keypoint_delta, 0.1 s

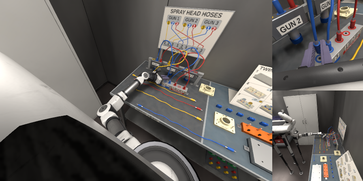R 260 504 596, 91 28 29, 30 0 -95, 13. Base. Camera 595, 0 75 67, 100 0 0

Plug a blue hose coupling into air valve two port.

R500500500504500487496500512 B500500500
